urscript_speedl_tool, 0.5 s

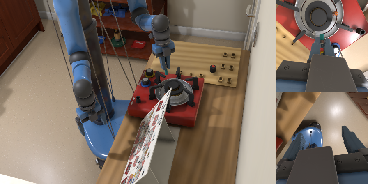R -286 1113 893, 1 100 -5, -84 -2 -55, 94. L 46 1045 1183, 7 99 -16, -93 0 -37, 13. Base. Camera 1259, -6 71 70, 100 8 0

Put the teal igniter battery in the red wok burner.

speedl(in_tool([0.000, 0.000, 0.000, 0.00, 0.00, 0.00]), a=5) # right
rq_move(0) # right
speedl(in_tool([0.046, 0.269, 0.044, -0.04, -0.28, 0.52]), a=5) # left
rq_move(254) # left
set_base([0.000, 0.000, 0.000])
